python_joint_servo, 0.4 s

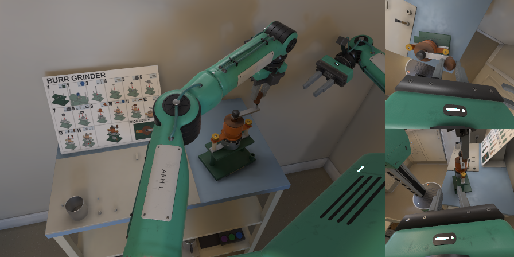R joints 92 48 -83 54 -32 106 -90, 664 -345 303, -30 83 -48, 94 34 0, 36. L joints 104 -13 -86 46 92 -98 -104, 672 -160 297, 11 3 -99, 30 -96 1, 28. Torso joints 587. Base. Camera 26 197 841, 69 -15 -71, -18 -98 3
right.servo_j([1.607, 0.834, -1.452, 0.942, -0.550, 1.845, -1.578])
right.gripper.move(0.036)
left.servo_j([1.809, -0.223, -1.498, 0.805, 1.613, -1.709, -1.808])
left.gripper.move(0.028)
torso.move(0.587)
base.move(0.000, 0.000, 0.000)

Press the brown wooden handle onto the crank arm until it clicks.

left.servo_j([1.797, -0.225, -1.501, 0.806, 1.605, -1.703, -1.798])
left.gripper.move(0.000)
